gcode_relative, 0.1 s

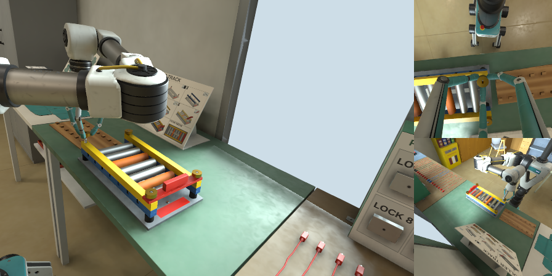R 363 -28 106, 0 0 -100, 45 90 0, 24, tips 0 -17 199, 15 9 200, -17 10 199. Base. Camera 195 -814 453, 62 68 -38, 77 -61 16

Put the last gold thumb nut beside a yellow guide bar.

G91 G1 X0.0 Y0.0 Z-2.4 A0.0 B0.0 C0.0 S8.4
